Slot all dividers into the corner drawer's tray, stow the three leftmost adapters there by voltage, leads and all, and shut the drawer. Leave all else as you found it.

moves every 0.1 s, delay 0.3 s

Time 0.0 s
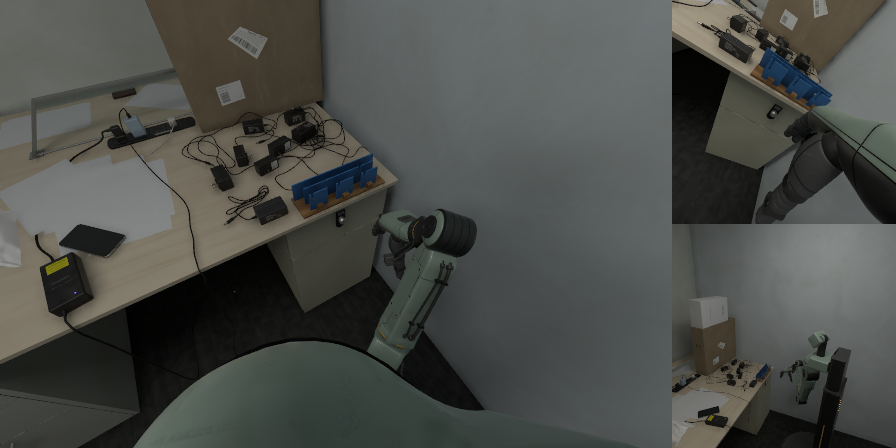C552 R533653348500600500470500595115t519487648i527625649m505626650r484626645e515658273 E482552

hold
R500497500
R500490500e500491501
R500483500e500482500
R500480500e499479499
R500484500e499482498
R500491500e499489499
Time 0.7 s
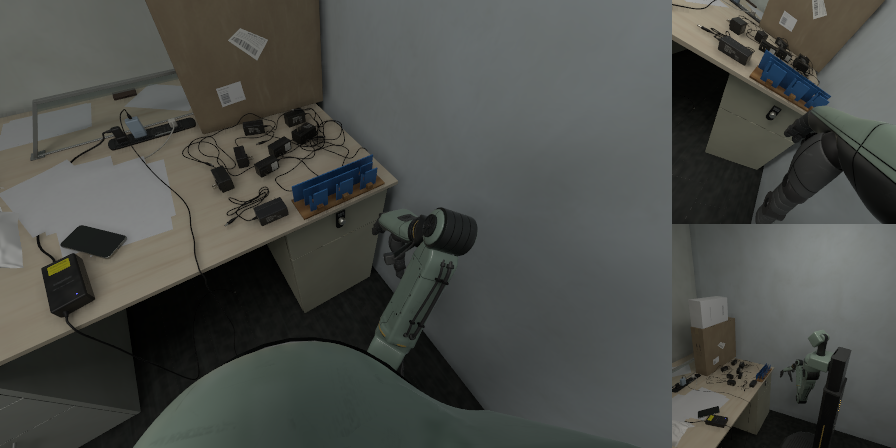C552 R533652348500600500470500595115t519487648i527625649m505626650r484626645e515658273 E482552

hold
hold
hold
hold
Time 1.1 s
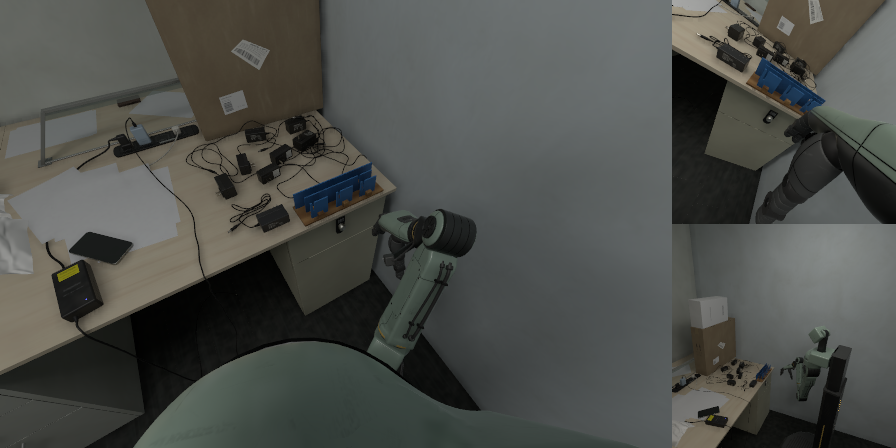C552 R533653348500600500470500595115t519487648i527625649m505626650r484626645e515658273 E482552

hold
B500500502
B500500506
B501500511
B501500517
B502500523
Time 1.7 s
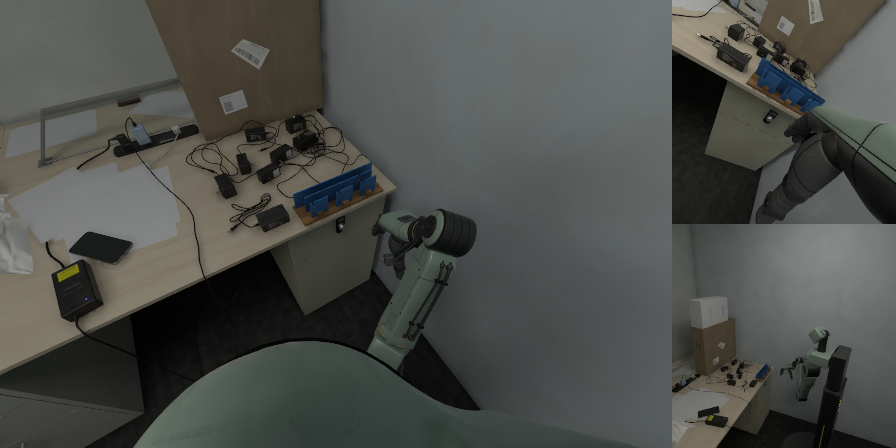C552 R533653348500600500470500595115t519487648i527625649m505626650r484626645e515658273 E482552

B502500528
R499500500 B502500533
B502500537
B503500542
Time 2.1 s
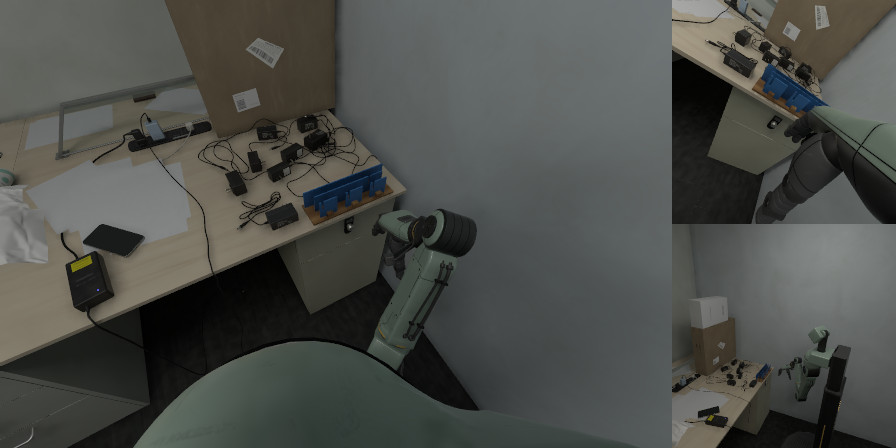C552 R533653348500600500470500595115t519487648i527625649m505626650r484626645e515658273 E482552

B503500547
B503500551
B504500554
B504500557
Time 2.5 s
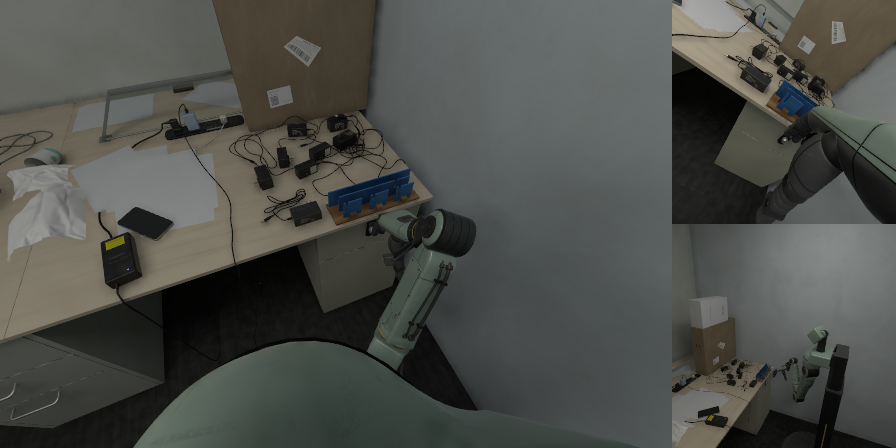C552 R533653348500600500470500595115t519487648i527625649m505626650r484626645e515658273 E482552

R499500501 B504500560
B504500563
B504500565
B505500566
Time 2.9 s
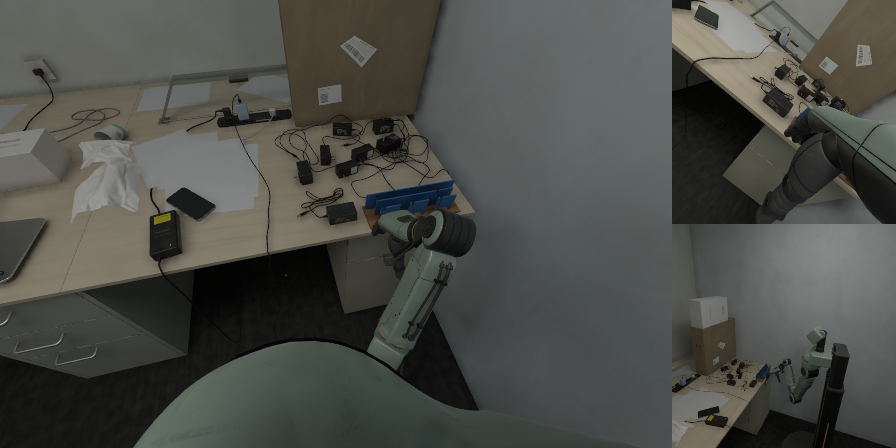C552 R533653348500600500470500595115t519487648i527625649m505626650r484626645e514658273 E482552

B505500567
B504500568
B504500569
B505500568
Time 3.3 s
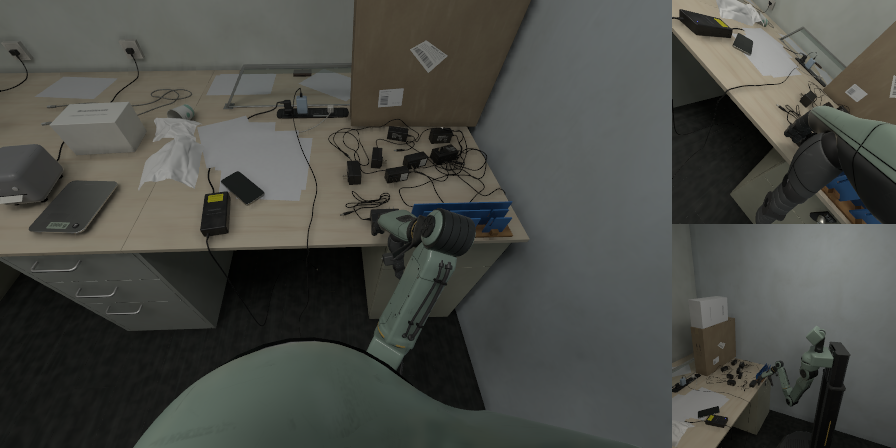C552 R533653349500600500470500595115t519487648i527625649m505626650r484626645e515658273 E482552

B505500567
B505500566
B504500565
B504500563
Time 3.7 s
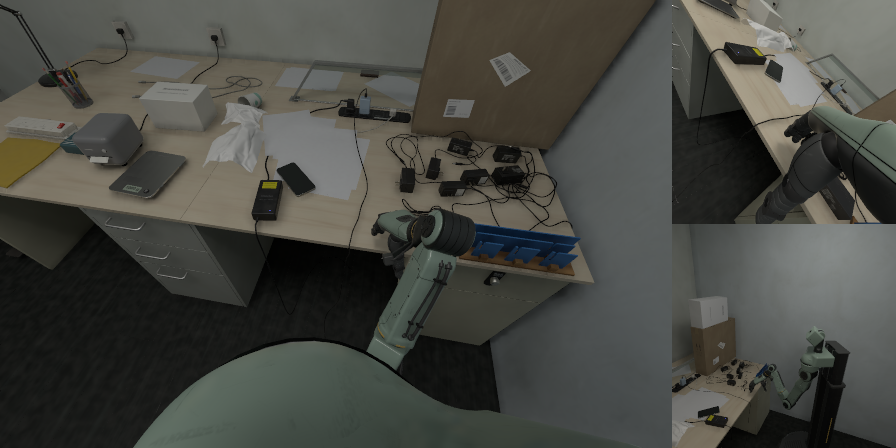C552 R533653349500600500470500595115t519487648i527625649m505626650r484626645e515658273 E482552

B504500560
B504500557
B504500554
B504500550
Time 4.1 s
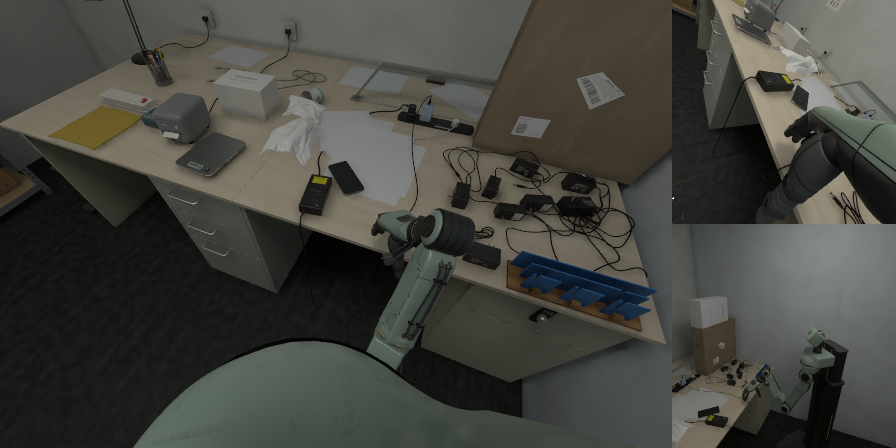C552 R533653349500600500470500595115t519487648i527625649m505626650r484626645e515658273 E482552

B503500546
B503500542
R501500499 B503500537
B502500532
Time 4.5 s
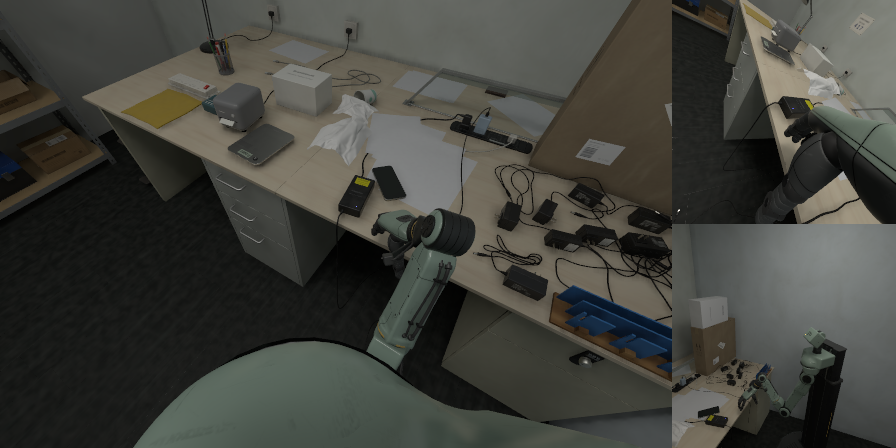C552 R533653349500600500470500595115t519487648i527625649m505626650r484626645e515658273 E482552

B502500527
B502500522
B501500517
R501500500 B500500511
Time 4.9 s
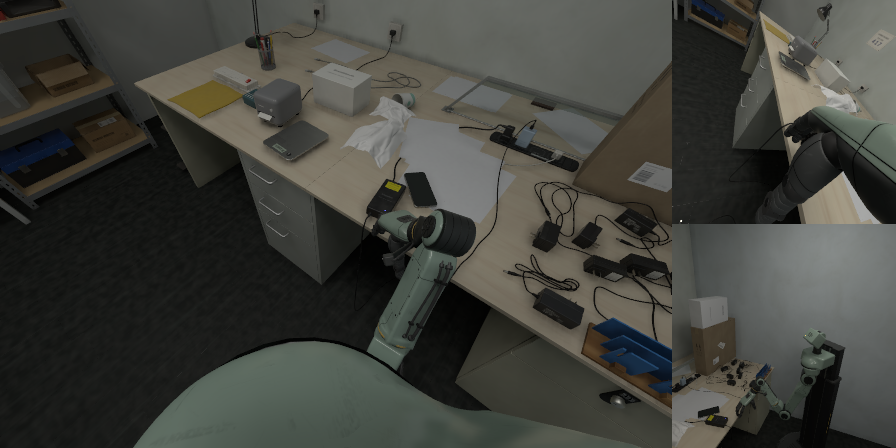C552 R533653348500600500470500595115t519487648i527625649m505626650r484626645e515658272 E482552

B500500505
B497500499
B490500492
B480500484
